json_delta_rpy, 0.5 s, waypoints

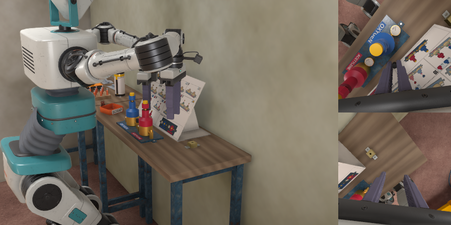R 341 -292 164, 0 0 -100, -78 -63 0, 48. L 405 37 79, 0 0 -100, 66 75 0, 12. Base. Camera -354 -1477 629, 47 82 -32, 87 -50 0

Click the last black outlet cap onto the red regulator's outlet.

{"right": {"position": {"x": -0.8, "y": 0.7, "z": 0.4}, "rotation": {"roll": 0.0, "pitch": 0.1, "yaw": 0.0}}, "left": {"position": {"x": -2.7, "y": -125.3, "z": 10.0}, "rotation": {"roll": 0.2, "pitch": -0.1, "yaw": -32.8}, "grip": 0.00}, "base": {"forward": 0.0, "left": 0.0, "turn_left": -0.1}}
